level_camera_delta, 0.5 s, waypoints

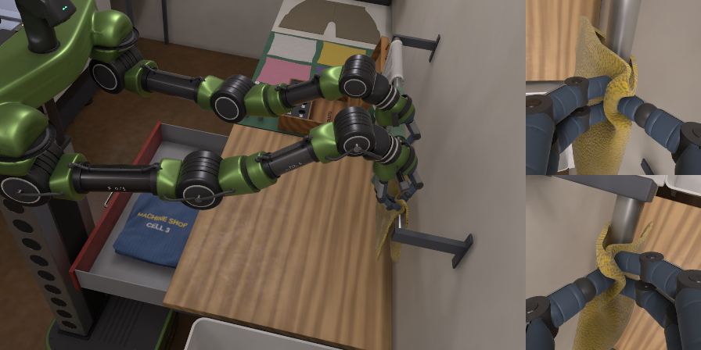R 369 729 661, 35 93 -8, -93 34 -15, 0, tips 0 -7 142, 12 9 144, -12 6 146. L 404 730 838, 35 93 -8, 93 -36 -13, 1, tips 0 10 142, 12 -9 145, -12 -7 144. Base. Camera 2128, 6 71 70, 100 -9 0

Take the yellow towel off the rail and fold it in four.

R500403500500500500500t500517491i500489496m500481491 L500402500500500500499t500484491i500517492m500514493 B500500500
